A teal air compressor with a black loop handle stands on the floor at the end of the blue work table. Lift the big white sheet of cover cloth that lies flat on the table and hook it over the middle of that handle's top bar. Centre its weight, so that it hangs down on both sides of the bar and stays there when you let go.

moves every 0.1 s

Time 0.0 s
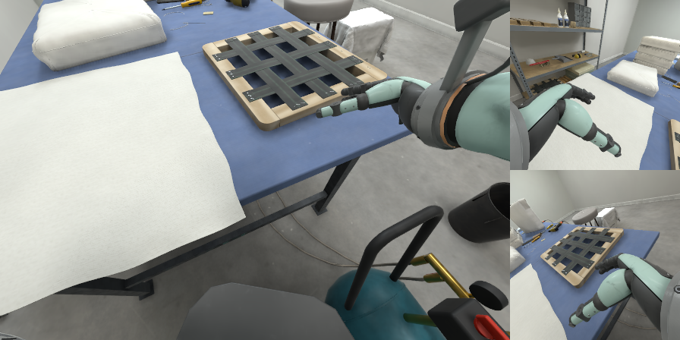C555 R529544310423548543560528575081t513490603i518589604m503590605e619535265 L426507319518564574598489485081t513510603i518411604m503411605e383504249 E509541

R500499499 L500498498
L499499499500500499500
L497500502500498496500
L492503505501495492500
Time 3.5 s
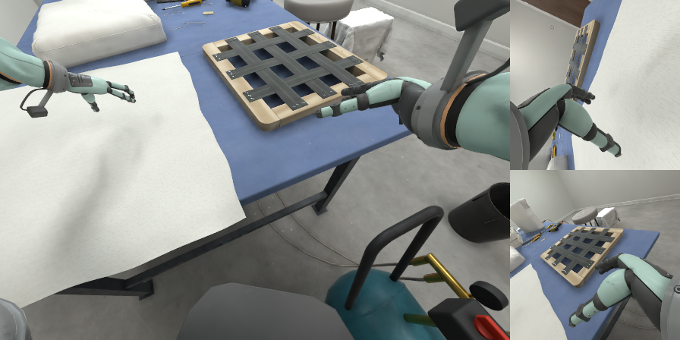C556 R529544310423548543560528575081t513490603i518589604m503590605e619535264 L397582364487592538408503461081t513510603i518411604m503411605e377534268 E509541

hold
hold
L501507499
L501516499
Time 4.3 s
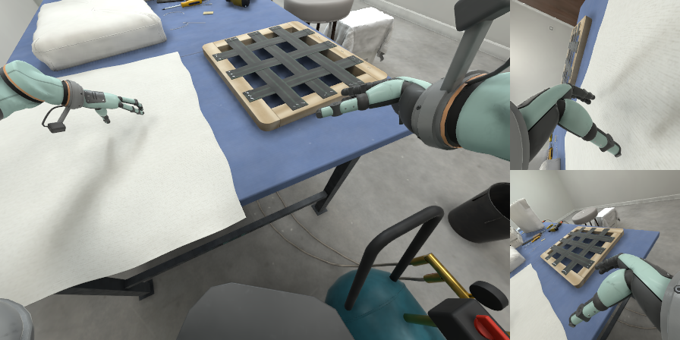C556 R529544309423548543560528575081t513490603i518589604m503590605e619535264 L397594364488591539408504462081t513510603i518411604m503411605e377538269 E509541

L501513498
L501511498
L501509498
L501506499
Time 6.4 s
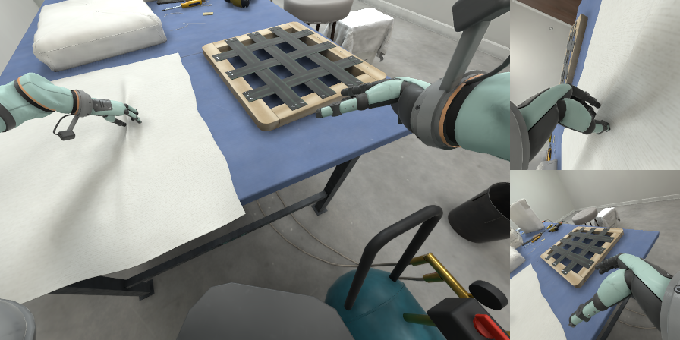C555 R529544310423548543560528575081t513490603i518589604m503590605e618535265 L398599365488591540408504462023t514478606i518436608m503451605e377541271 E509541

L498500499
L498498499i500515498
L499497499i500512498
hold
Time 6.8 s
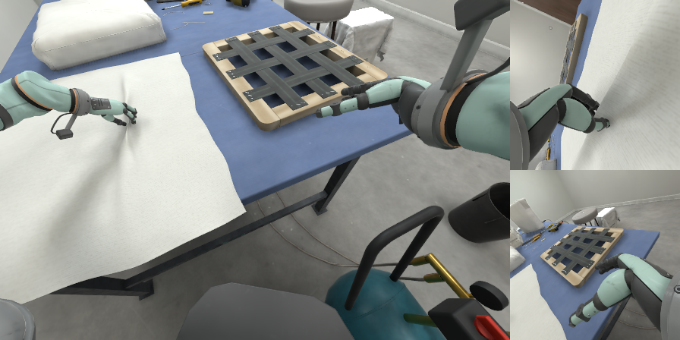C556 R529544310423548543560528575081t513490603i518589604m503590605e619535264 L397598364488591539408504462011t516474606i518451606m503451605e377541270 E509541

hold
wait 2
L501498499
Lt496494499i500503500m500502500
L501497499t496490499i500507499m500505500
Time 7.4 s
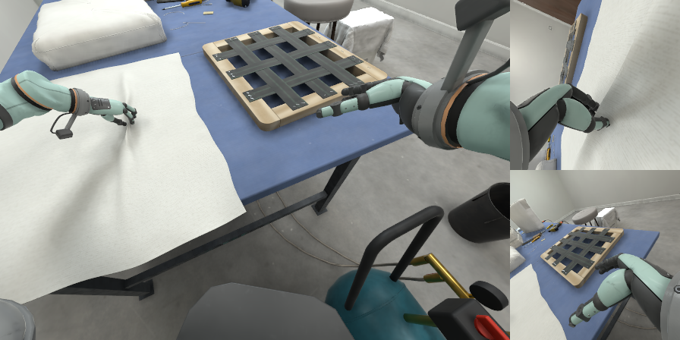C556 R529544309423548543560528575081t513490603i518589604m503590605e619535264 L397598364487591539408503462009t516473606i518453606m503451605e377540270 E509541

hold
L501497499t498496499i499508498m500505500
L501497499t499496498m500506500
L501495499i499503499
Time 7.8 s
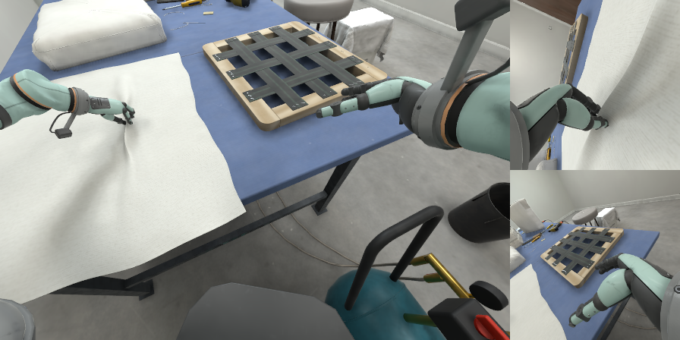C555 R529544310423548543560528575081t513490603i518589604m503590605e619535264 L397598364487591539408503462003t514473606i518457606m503457606e377540270 E509541

L501493499t499490497i499504498m501503499
L501489499t501476492i499512495m501504497
L501485499t503465484i498519490m501508494
L501479499t504459479i496521488m501511493
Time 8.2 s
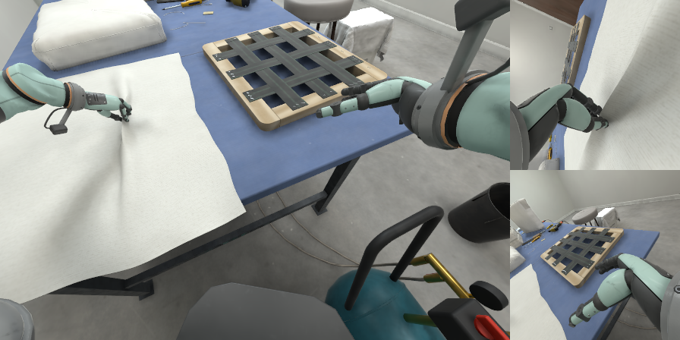C556 R529544310423548543560528575081t513490603i518589604m503590605e619535264 L397594364487591539408503462001t514473606i521461605m503458606e377539269 E509541

L501474498i494519489
L502474498i496521488
L502477499i496522487
L501485499
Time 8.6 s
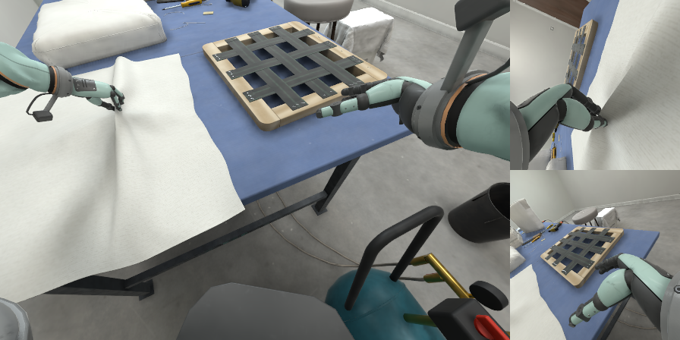C556 R529544310423548543560528575081t513490603i518589604m503590605e619535264 L398584364487591539408503462000t513471606i518459605m503457606e377535268 E509541

R501499499 L500493499
hold
hold
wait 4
R501496498 L501495499
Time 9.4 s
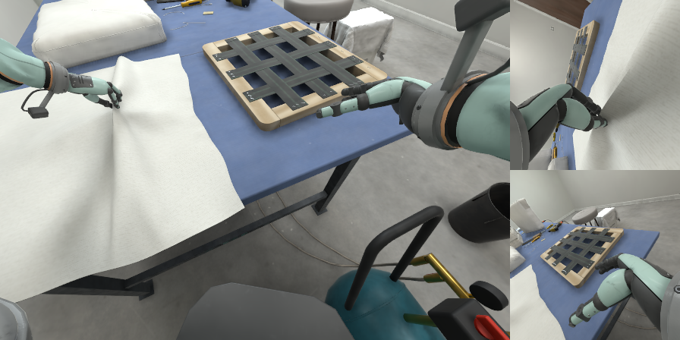C556 R529544310423548543560528575081t513490603i518589604m503590605e619535264 L397583364487591539408503462000t513471606i518459605m503457606e377535268 E509541

R501492498e500493497 L501490498e502496502
R501487498501500500500e500487494 L501485498e502492501
R501483497e500483492 L501481498501500500500e502489501
R501481497e499481492 L501479497e503487501
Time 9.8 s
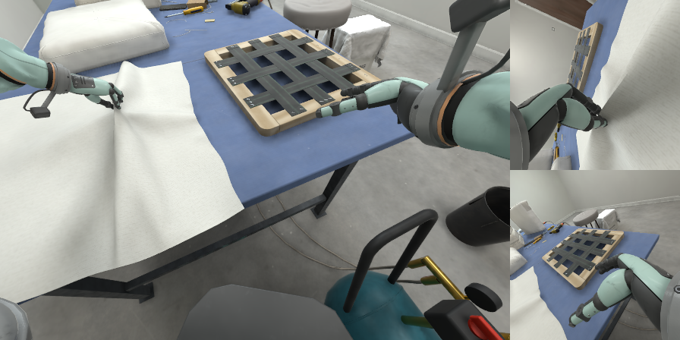C554 R529544312423548543560527576081t513490603i518589604m503590605e619534264 L398582367488591539408504462000t513471606i518459605m503457606e378536270 E509541

R501477498e499479492 L501477498e503486502
R501477499e498479493 L502477499e504486502
R501480499e498482494 L502479499e504486502
R501483499e499484494 L501482499e504487502
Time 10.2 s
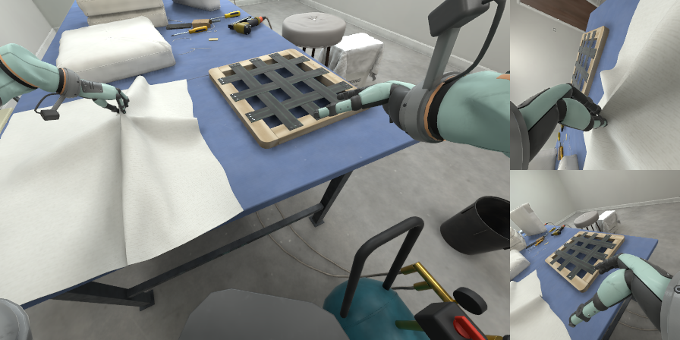C552 R530544317424548543560527575081t513490603i518589604m503590605e620534266 L399582372488591539408504462000t513471606i518459605m503457606e380538275 E509541

R501482498e498484494 L501481499e504487501
R501480498e499482493 L501479499e504484502
R501481499e499481493 L501480498e505484502
R501479499e499480494 L501478498e505483502
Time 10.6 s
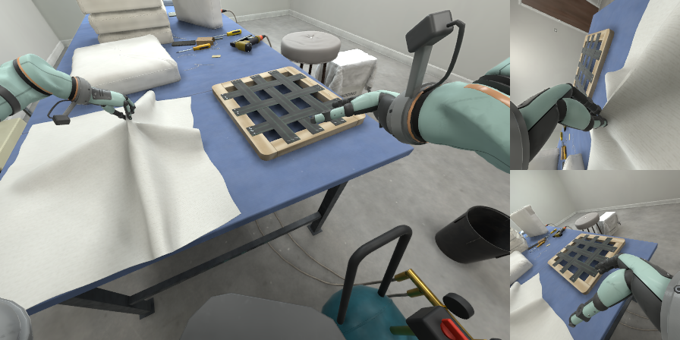C549 R531547322424548543560527575081t513490603i518589604m503590605e620536268 L399585378488591539408504462000t513471606i518459605m503457606e382542281 E509541

R501479499e499481494 L501478499e505483502
R501481499e499482495 L502480499e505484502
R501483499e499484495 L502482499e504485502
R501484498e499486496 L501483499e504487502
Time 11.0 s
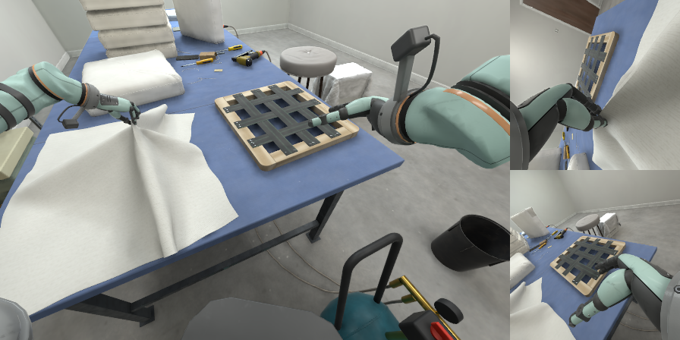C547 R532548327424548543560527575081t513490603i518589604m503590605e620536270 L400586382488591539408504462000t513471606i518459605m503457606e384543286 E509541

R501484499e499486496 L501483499e504488501
R502483499e499484496 L501481498e505486501
R502480498e499481495 L502478498e505482502
R501480498e499482496 L501479498e505483502
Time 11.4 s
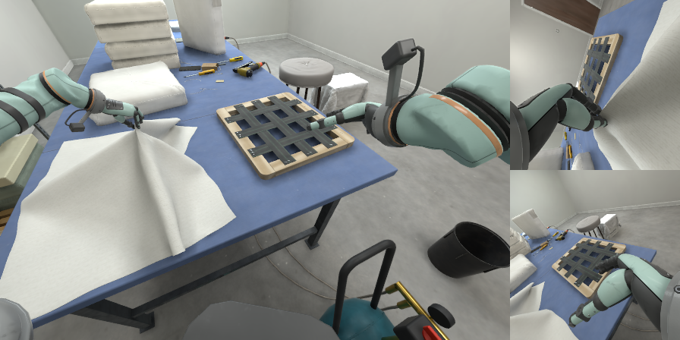C546 R532549330424548543560527575081t513490603i518589604m503590605e620537272 L401587386488591539407504462000t513471606i518459605m503457606e386545289 E509541

R501482499e498484497 L501481498e505485502
R501480499e498481496 L502479499e505482502
R501481499e499482497 L501480499e505483502
R502482499e499484497 L501481499e505485502
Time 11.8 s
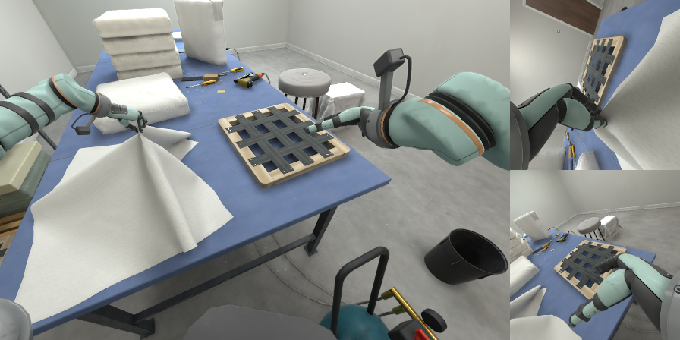C544 R533550334424548544560527575081t513490603i518589604m503590605e620538274 L401589390488591539407504462000t513471606i518459605m503457606e388547293 E509541

R501482499e499483497 L502481499e505484502
R501481499e499481498 L502479498e505482502
R502478499e499480497 L501477498e505480502
R502477498e499478497 L501476498e505479503
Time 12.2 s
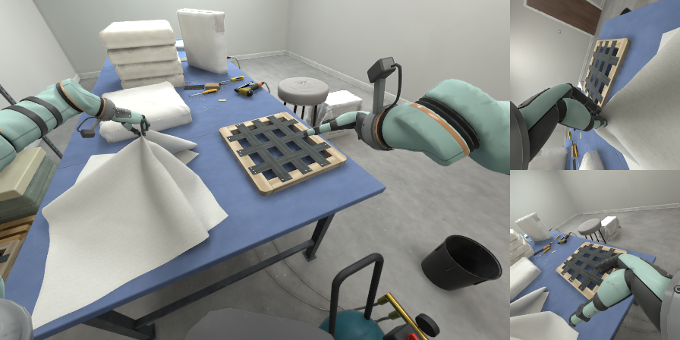C543 R533552337424548543560527575081t513490603i518589604m503590605e620539275 L402590392488591539407504462000t513471606i518459605m503457606e390548296 E509541

R501478498e499478498 L501477498e505479503
R501478499e499479498 L502478499e506479502
R501478499e499478499 L502477499e505479503
R502478499e499478499 L501476499e504479502
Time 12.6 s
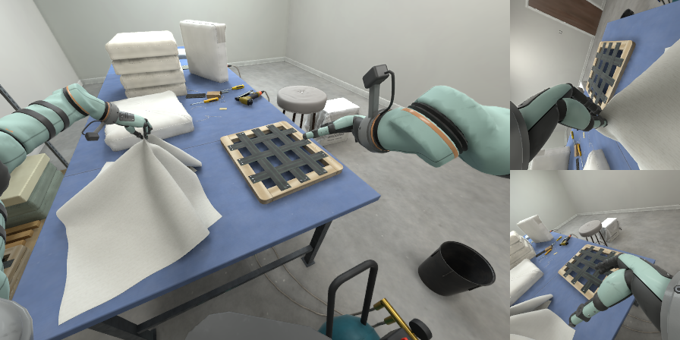C542 R533553339424548544560527575081t513490603i518589604m503590605e620540276 L402591395488591539407504462000t513471606i518459605m503457606e392549299 E509541

R502480499e499479499 L501478498e504480502
R501483499e499481500 L502482498e504482502
R501486498e499486500 L502486498e503485502
R501491498499500500500e500491500 L501489498
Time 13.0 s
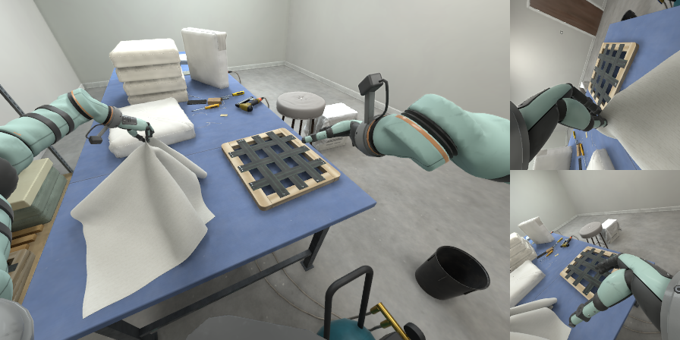C541 R534555341424548544560527575081t513490603i518589604m503590605e620541277 L402594396488591539407504462000t513471606i518459605m503457606e393551300 E509541

R501495499
hold
hold
hold
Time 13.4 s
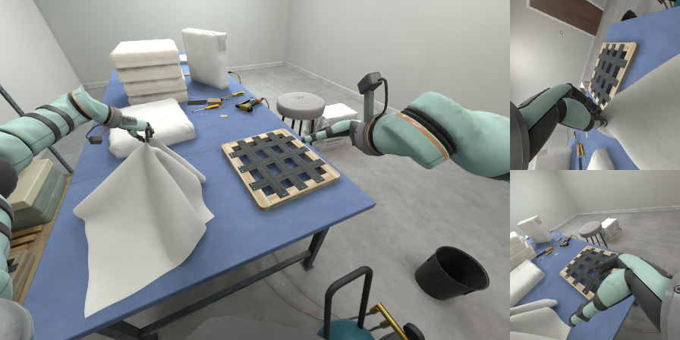C541 R534555341424548543560528575081t513490603i518589604m503590605e620540277 L402593396488591539407504462000t513471606i518459605m503457606e393550300 E509541

hold
R502498497
hold
L502496498499500500500
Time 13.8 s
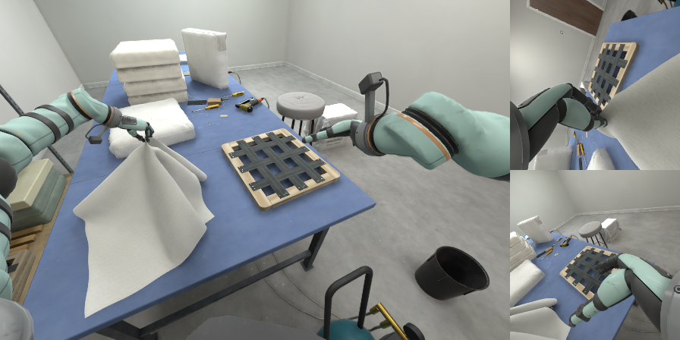C541 R534555341424548543560528575081t513490603i518589604m503590605e620540277 L402593396488591539407504462000t513471606i518459605m503457606e392550300 E509541

hold
R501498499
L501497498
hold
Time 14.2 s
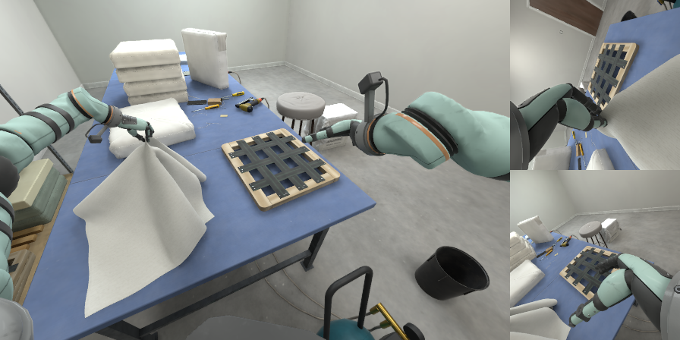C541 R534555341424548543560528575081t513490603i518589604m503590605e620540277 L402593396488591538407503462000t513471606i518459605m503457606e393550301 E509541

hold
hold
E498501
E481506
E451515
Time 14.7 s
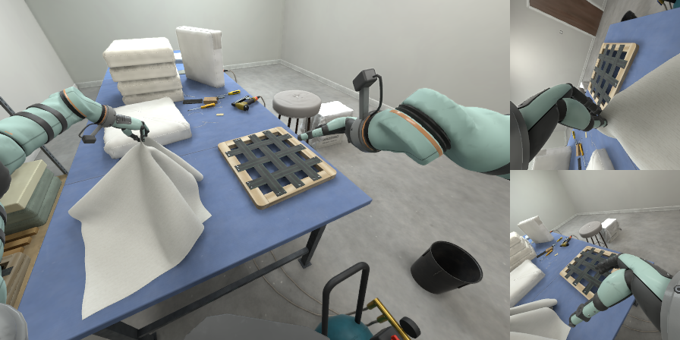C542 R529554342422548540557528577081t513490603i518589604m503590605e618540282 L395593392486591538409503458000t513471606i518459605m503457606e390550296 E506542

E419525
E398531
E397532
E415527
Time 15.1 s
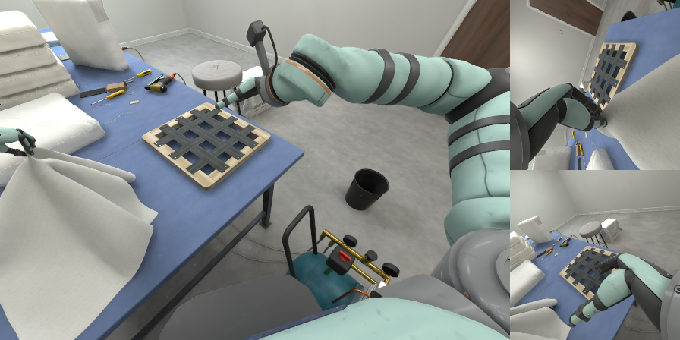C549 R481552345413548505521528594081t513490603i518589604m503590605e587537326 L339590337472591529434503425000t513471606i518459605m503457606e372547247 E483550

E448517
hold
hold
hold
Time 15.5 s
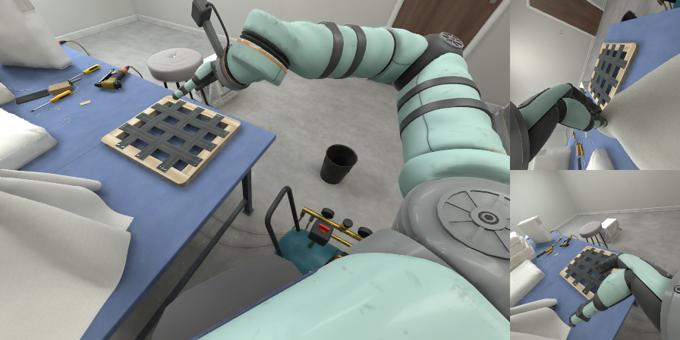C552 R466551342413548494508528596081t513490603i518589604m503590605e574537337 L326589315468591525444503417000t513471606i518459605m503457606e371546231 E475552

hold
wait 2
R513498501 L508490501501501501500
R525498504500501501500 L514482503
R537499507500502501500 L520474504501502501500
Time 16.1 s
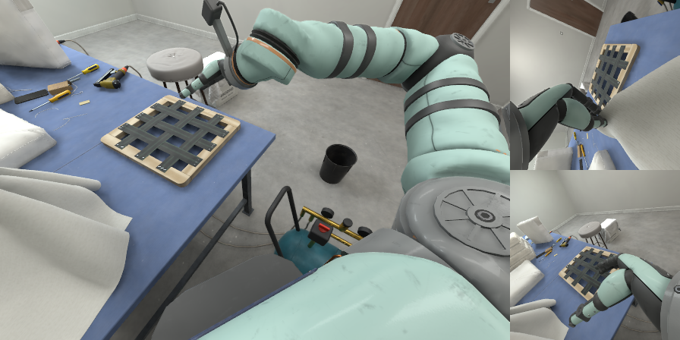C552 R471551343412548494509528596081t513490603i518589604m503590605e580537335 L329586316468591526443504418000t513471606i518459605m503457606e372545229 E475552

R545499509500503500500 L524468506501504501500
R550499511500503500500 L527462508501505501500
R552499512500502500500 L529457509502505502500
R552499512500502500500 L530455509502505502500
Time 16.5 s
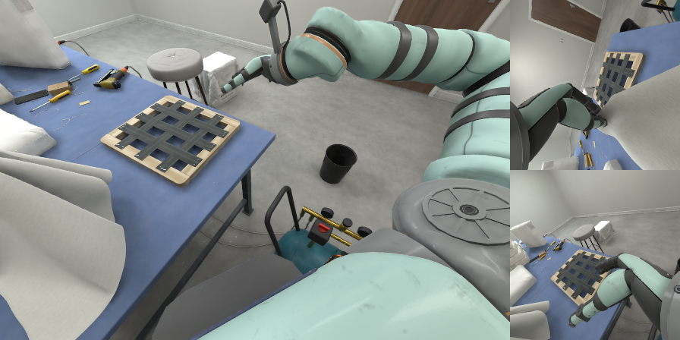C552 R491551349412548498512528595081t513490603i518589604m503590605e600534322 L339571320468590530438504422000t513471606i518459605m503457606e371537227 E475552

R551499511500503500500 L530454509502506501500
R551499511500503500500 L531454509502507501500
R551499510500503499500 L532455510503508502500
R551499509500503499500 L533456510503508502500
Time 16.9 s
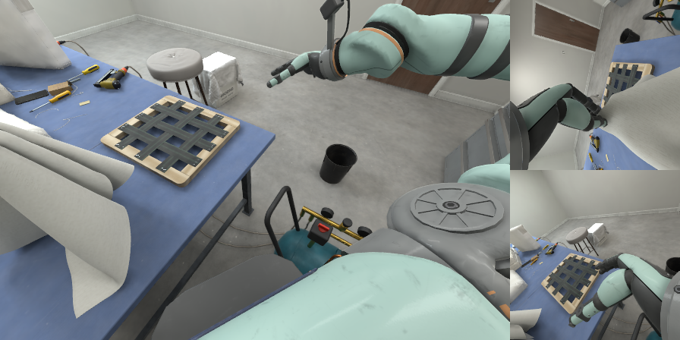C552 R514551354412548501517528595081t513490603i518589604m503590605e614522298 L352552325469588536430504429000t513471606i518459605m503457606e372530229 E475552

R552499508500503500500 L535458510503508502500
R552498506500503500500e504478457 L538461511503509501500
R553498505500503500500e506492463 L541464512503509502500
R553498503500503500500 L544468513503510502500
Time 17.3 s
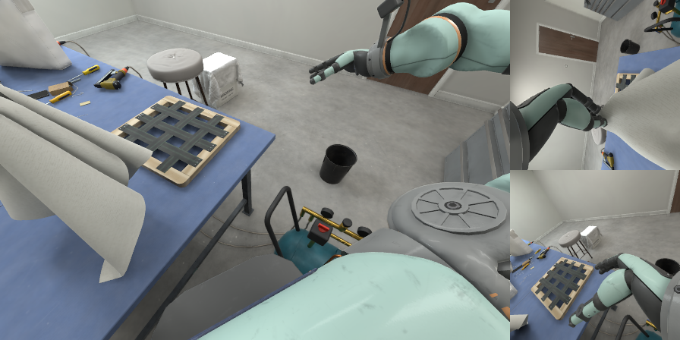C552 R536552358412548506521528594081t513490603i518589604m503590605e617512278 L369535331471585543421505438000t513470606i518459605m503457606e375523234 E475552

R553499501500503500500 L547473513503511502500
R552499498500502500500 L549476513504511502500
R552499496500502500500 L550480513504512502500
R552499494500503499500 L549484513504512502500
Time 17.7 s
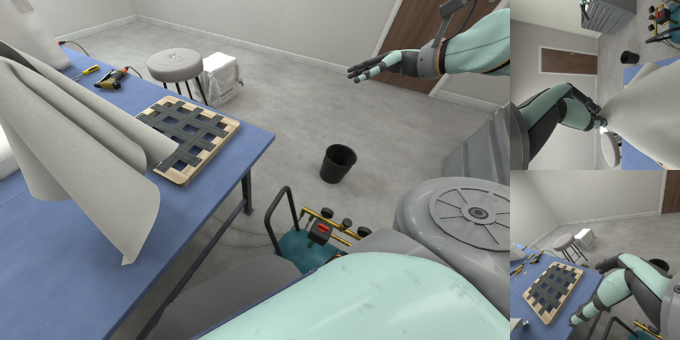C552 R560552359412547510525528593081t513490603i518589604m503590605e621518265 L390525338476582552412504453000t513470606i518459605m503457606e379519241 E475552

R551499493499503499500 L550486513504513502500
R551499493499502499500 L550488513504513502500
R551498493500502499500 L550490514505513502500
R551499493500503500500 L551493514505514502500
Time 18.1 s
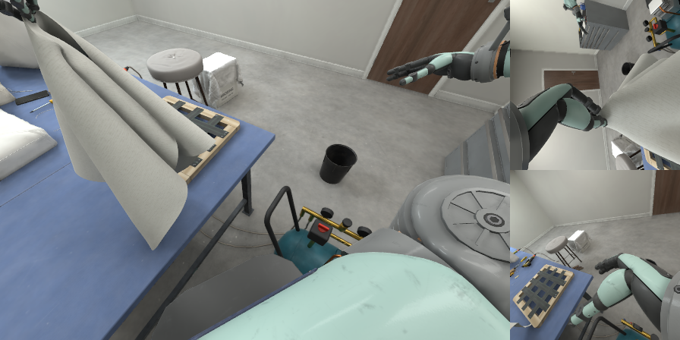C552 R583552357413548513529528592081t513490603i518589604m503590605e622523256 L412521346484578561404503471000t513470606i518459605m503457606e384518251 E475552

R550499492500503500500 L551493512504514502500
R547498492500503499500 L551494511504513502500
R542498493500503499500 L551495511505513502500
R533498494 L551495510505513502500
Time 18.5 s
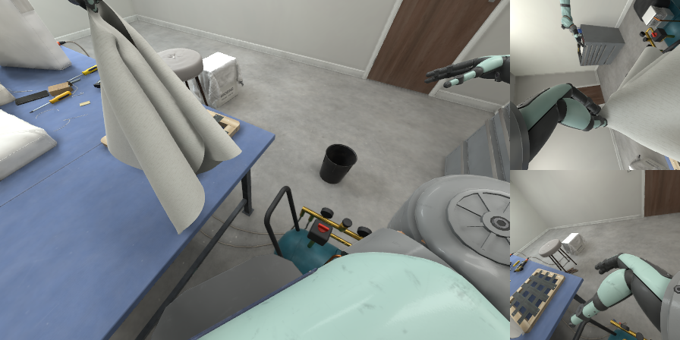C552 R604552355414548517533528590081t513490603i518589604m503590605e622526253 L436519353495574567400500492000t513470606i518459605m503457606e393517262 E475552

R522498496500501500500 L551496509504513502500
R511498497 L550498509505513502500
L550500508505513502500
L550501507504513502500
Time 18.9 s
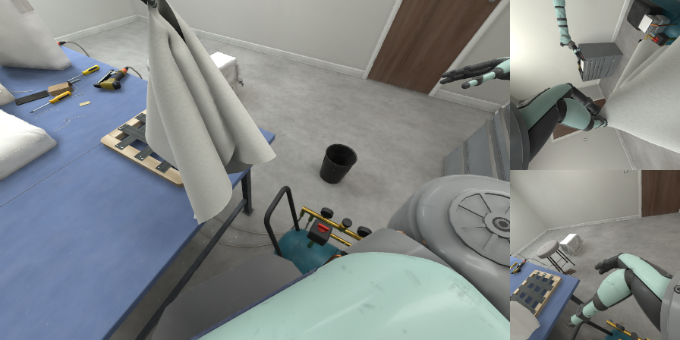C552 R610552354414548517534528590081t513490603i518589604m503590605e622527253 L459519358506570572401497512000t513470606i518459605m503457606e405516272 E475552

L550502507504512502500
L550504506505512502500
L549504505505512502500
L547503505505511502500
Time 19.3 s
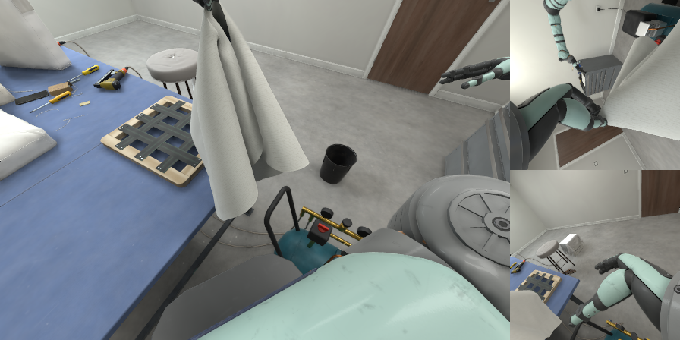C552 R610552354414548517534528590081t513490603i518589604m503590605e622526253 L482521362518566573405492530000t513470606i518459605m503457606e420517280 E475552

L544503505504510502500
L537502505504509502500
L530501503503508502500
L523500502503506501500
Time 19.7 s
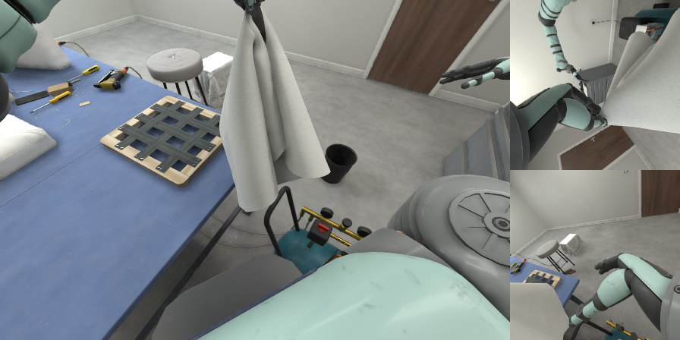C552 R610552354414548517534528590081t513490603i518589604m503590605e622526253 L499523366526563573411487543000t513470606i518459605m503457606e438516284 E475552

L516500500502504500500
L507499499501502500500
R498497498
L499498497
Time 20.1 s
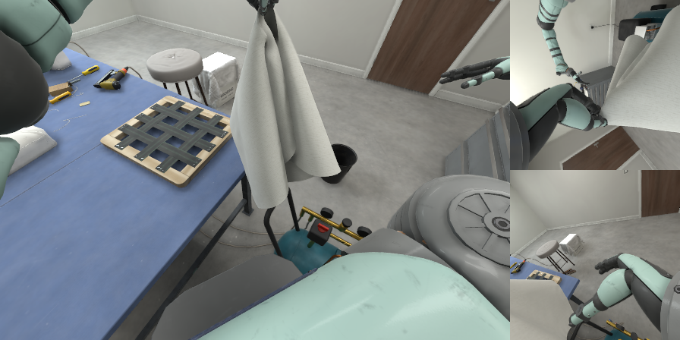C552 R610552354414548517534528590081t513490603i518589604m503590605e622526253 L504524367529562573413486546000t513470606i518459605m503457606e445517285 E475552

hold
hold
hold
R500498497 L499498496
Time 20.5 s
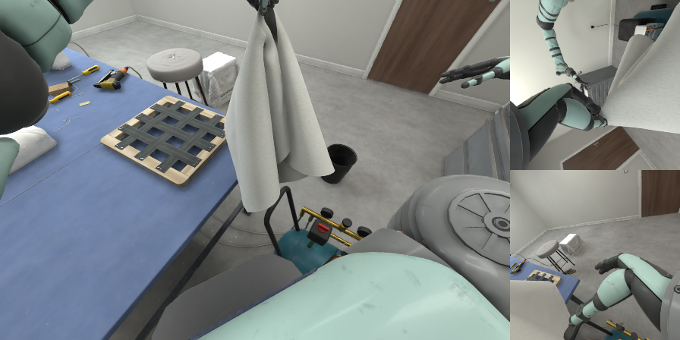C552 R610552354414548517534528590081t513490603i518589604m503590605e622526253 L504524367528562573412486546000t513470606i518459605m503457606e445517285 E475552

R500497497 L498498495
R499496497
hold
hold
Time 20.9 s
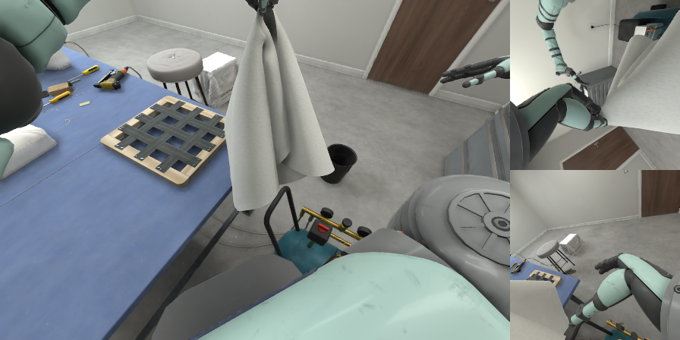C552 R610551354414548517534528590081t513490603i518589604m503590605e622526253 L504524366528562573412486546000t513470606i518459605m503457606e443517285 E475552

hold
hold
hold
hold
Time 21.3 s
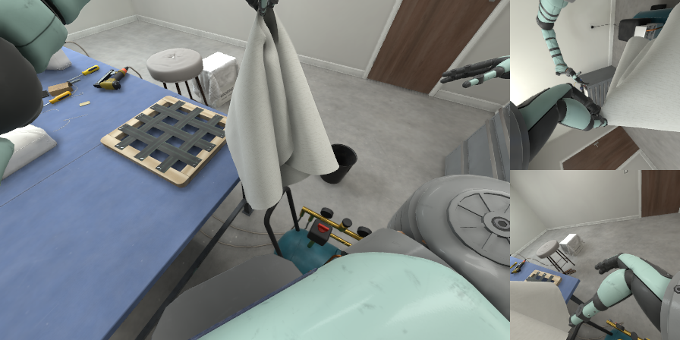C552 R610551354414548517534528590081t513490603i518589604m503590605e622526253 L504524366528562573412486546000t513470606i518459605m503457606e443517285 E475552

hold
hold
hold
hold
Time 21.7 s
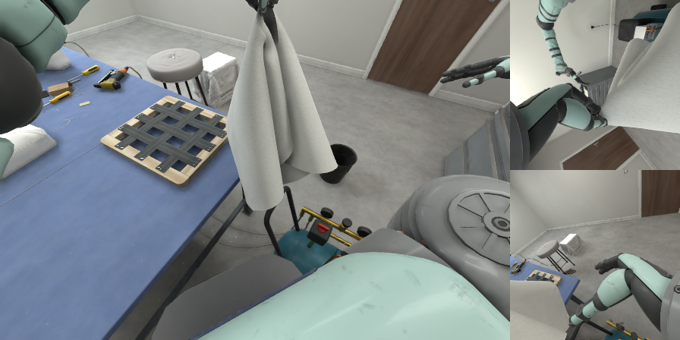C552 R610551354414548517534528590081t513490603i518589604m503590605e622526253 L504524366528562573412486546000t513470606i518459605m503457606e443517285 E475552

hold
hold
hold
hold
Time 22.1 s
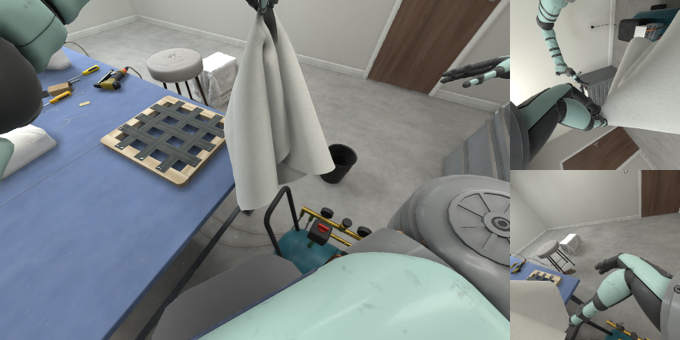C552 R610551354414548517534528590081t513490603i518589604m503590605e622526253 L504524366528562573412486546000t513470606i518459605m503457606e443517285 E475552

hold
hold
hold
hold
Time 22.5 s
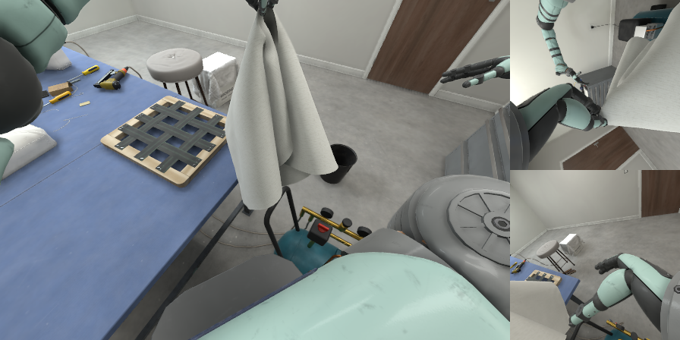C552 R610551354414548517534528590081t513490603i518589604m503590605e622526253 L504524366528562573412486546000t513470606i518459605m503457606e443517285 E475552

hold
hold
hold
hold
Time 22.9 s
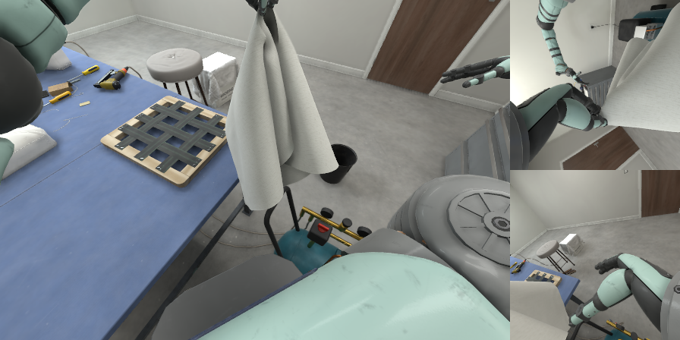C552 R610551354414548517534528590081t513490603i518589604m503590605e622526253 L504524366528562573412486546000t513470606i518459605m503457606e443517285 E475552

hold
hold
hold
hold
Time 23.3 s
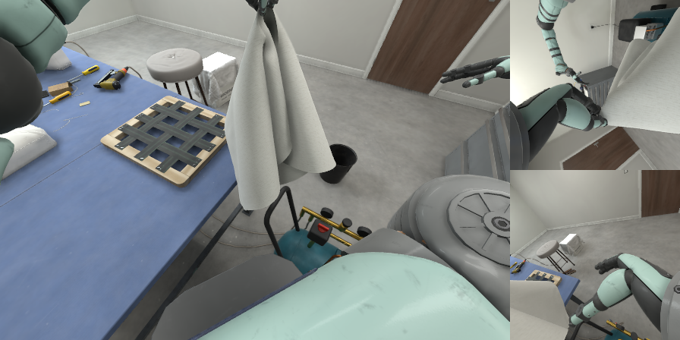C552 R610551354414548517534528590081t513490603i518589604m503590605e622526253 L504524366528562573412486546000t513470606i518459605m503457606e443517285 E475552

hold
hold
hold
hold
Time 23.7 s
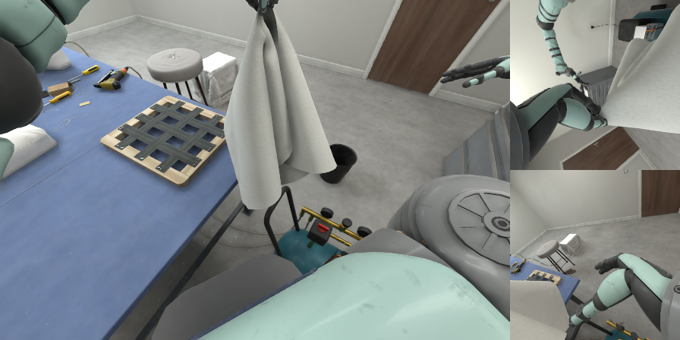C552 R610551354414548517534528590081t513490603i518589604m503590605e622526253 L504524366528562573412486546000t513470606i518459605m503457606e443517285 E475552

hold
hold
hold
hold
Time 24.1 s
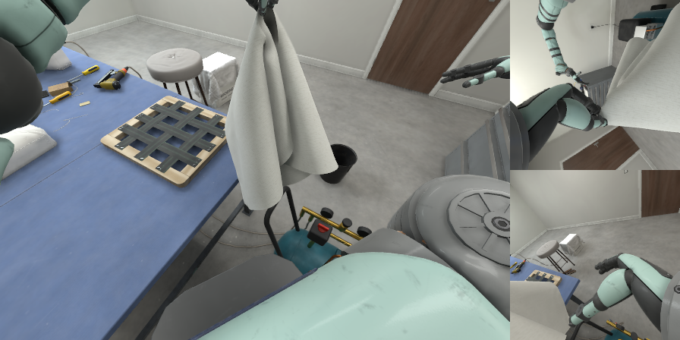C552 R610551354414548517534528590081t513490603i518589604m503590605e622526253 L504524366528562573412486546000t513470606i518459605m503457606e443517285 E475552

hold
hold
hold
hold
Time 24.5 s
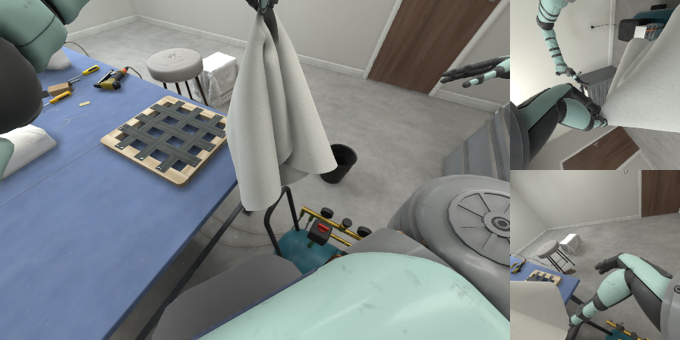C552 R610551354414548517534528590081t513490603i518589604m503590605e622526253 L504524366528562573412486546000t513470606i518459605m503457606e443517285 E475552

hold
hold
hold
hold
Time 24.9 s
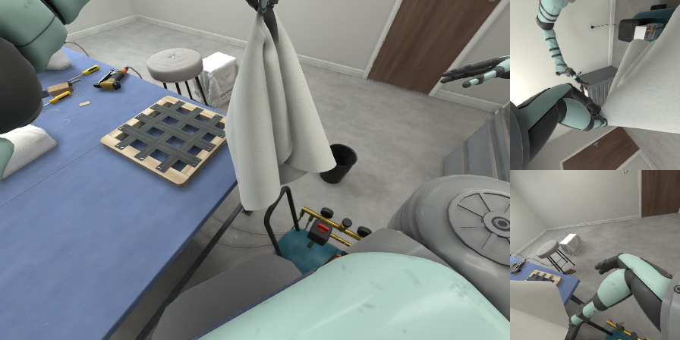C552 R610551354414548517534528590081t513490603i518589604m503590605e622526253 L504524366528562573412486546000t513470606i518459605m503457606e443517285 E475552

hold
hold
hold
hold
